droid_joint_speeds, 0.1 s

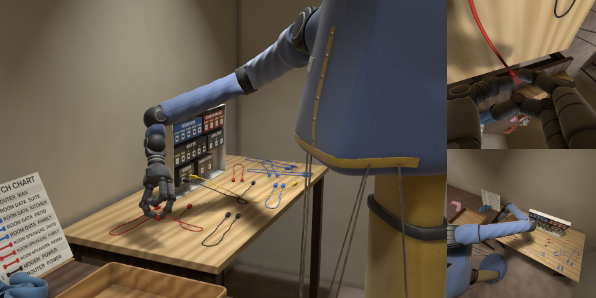R joints 20 70 -42 106 -60 13 -24, 559 -373 929, 1 64 -76, -72 53 44, 0, tips 0 -25 166, 15 2 171, -15 -25 119. Torso joints 915. Base. Camera 656 1393 1573, -17 -96 -23, -98 18 0

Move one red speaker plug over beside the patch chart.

[-0.05, -0.15, -0.12, -0.19, 0.02, -0.07, -0.28, 1.00, 0.000, 0.000, 0.000, 0.000, 0.000, 0.000, 0.000, 0.000, 0.000, 0.000, 0.000, 0.000, 0.00]
